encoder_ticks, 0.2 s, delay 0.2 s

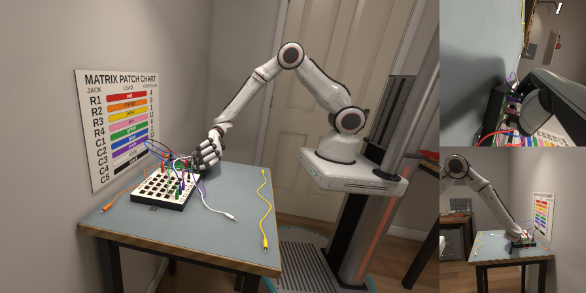R joints 12 45 103 -73 -82 -13, 698 115 45, 76 46 -46, -51 86 2, 2, tips 22 50 155, 25 84 157, 9 62 98, -14 58 89, -30 55 83. Torso joints 516. Base. Camera 587 861 413, 0 -94 -34, -100 -3 9
2189,2555,3214,1213,1113,1902,2,22,50,155,25,84,157,9,62,98,-14,58,89,-30,55,83,516,0,0,2048

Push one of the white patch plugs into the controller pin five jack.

2181,2518,3222,1182,1139,1942,7,27,47,155,25,87,156,9,63,111,-14,58,93,-30,56,85,516,0,0,2048
